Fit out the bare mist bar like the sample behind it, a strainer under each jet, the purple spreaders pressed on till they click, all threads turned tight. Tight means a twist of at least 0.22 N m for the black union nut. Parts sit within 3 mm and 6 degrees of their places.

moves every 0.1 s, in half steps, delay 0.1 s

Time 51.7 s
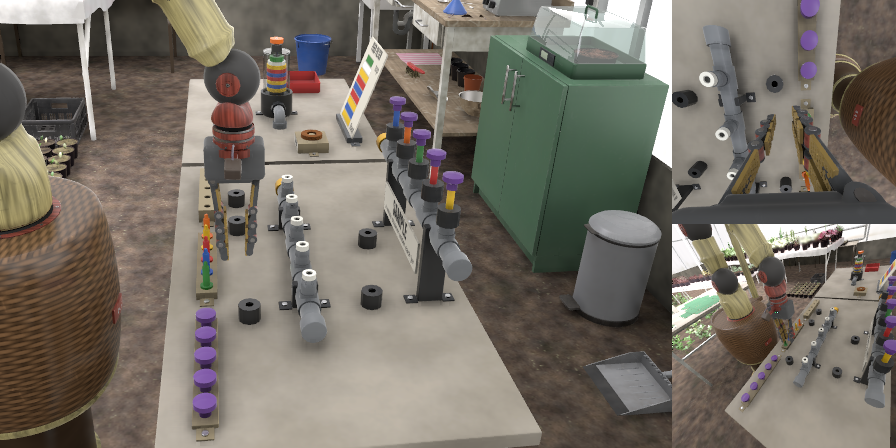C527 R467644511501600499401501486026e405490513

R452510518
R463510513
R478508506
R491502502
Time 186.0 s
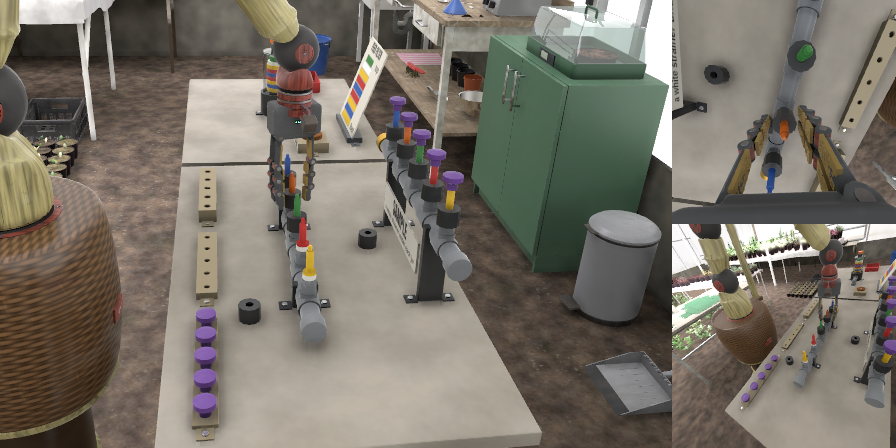C527 R489646568500600500414499450046e423500537

R499498498502388501500
R499496498502390499482
R499496498502396499500
R497496497500410500500
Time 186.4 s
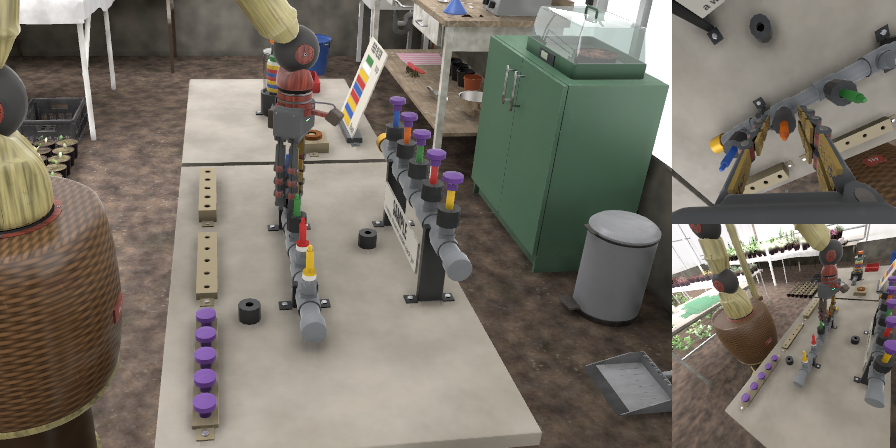C527 R489646568500600500478500402046e423501537

R497496497500446500500
hold
R499498498500498500500
hold
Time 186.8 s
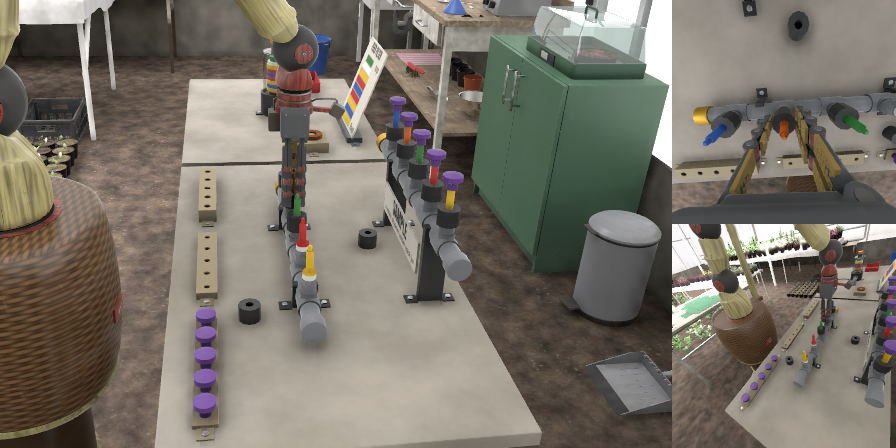C527 R489646568500600500511500401036e423500537

hold
hold
R497498497500546500490
R497498497500592500500
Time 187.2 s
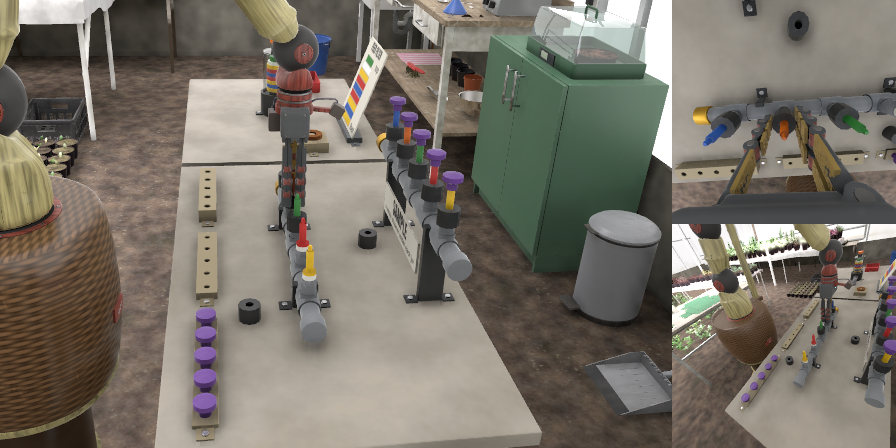C527 R489646568500600500508500400035e423500537

R497498497498610499500
R499498498498610499500
R499498498498610499500
R499498498498610501500
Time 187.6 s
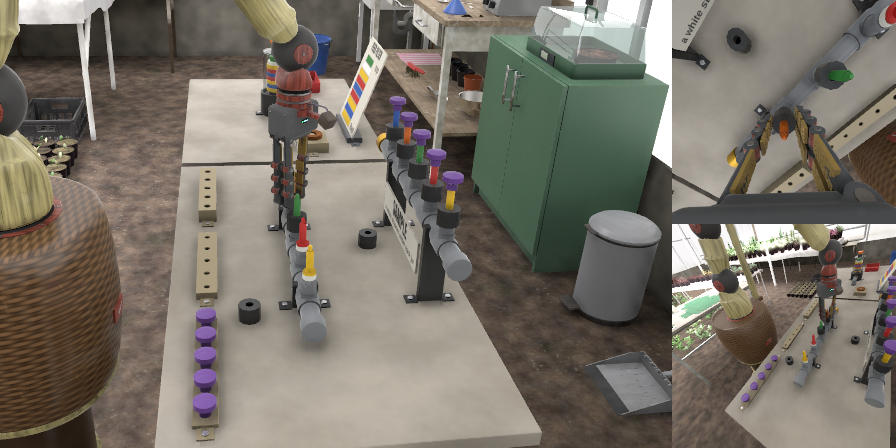C527 R489646568500600500433500425035e423500537

R499498498499612502500
R499498498499612502500
R499498498498610501500
R499498498499610502500
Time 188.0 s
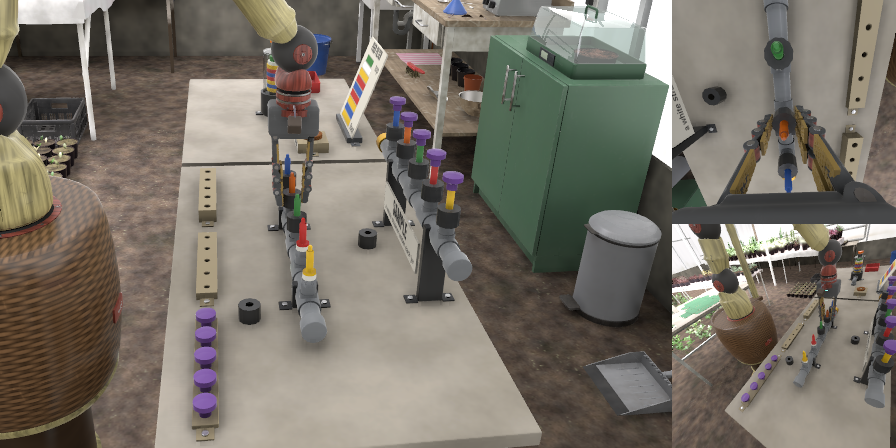C527 R489646568500600500400500498035e423500537

R499498498499612502500
R499498498500612500500
R499496498500612500500
R501496498500610500500
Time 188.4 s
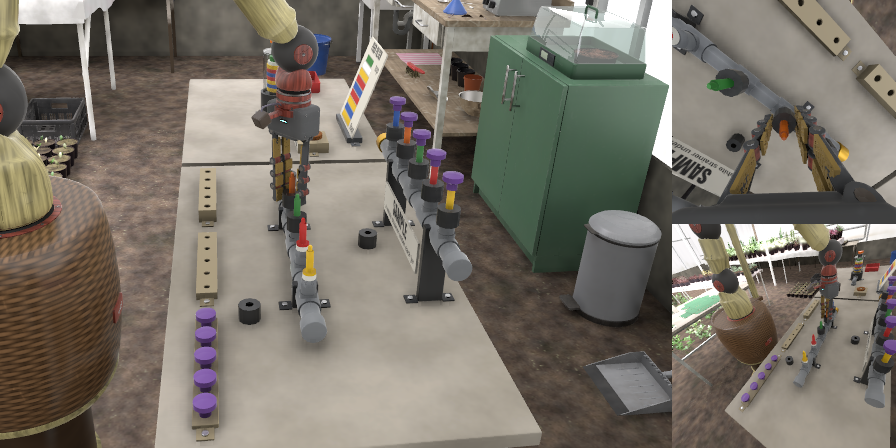C527 R489646568500600500431500572035e423500537

R501496498500610500500
R501496498498612499500
R501496498498612499500
R501496498498610499500
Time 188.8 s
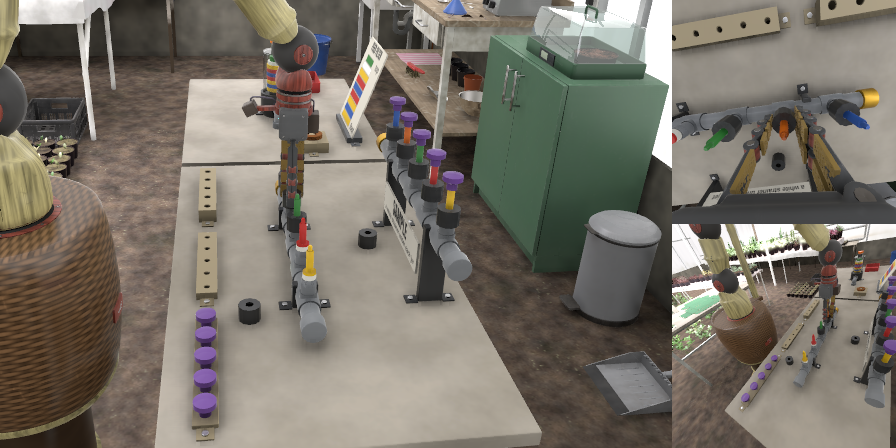C527 R488646568500600501506499600035e423500537

R501496498498610499500
R501496498498610499500
R501496498498610499500
R501496496498612501500
